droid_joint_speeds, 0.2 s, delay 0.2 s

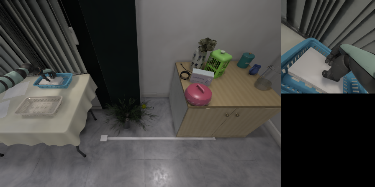R joints 2 44 42 0 -48 0, 724 -6 158, 2 0 -100, 100 -3 2, 24, tips 15 27 124, 22 67 126, 5 66 125, -13 67 122, -32 68 109. Torso joints 270. Base. Camera -116 -885 895, 67 5 -74, 4 -100 -3

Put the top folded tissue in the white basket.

[0.00, 0.04, -0.13, 0.00, 0.09, 0.00, 0.54, 0.000, -0.031, 0.000, 0.006, 0.036, 0.000, 0.000, 0.035, 0.000, -0.006, 0.033, 0.000, -0.006, 0.027, 0.000, 0.000, 0.000, 0.000, 0.00]
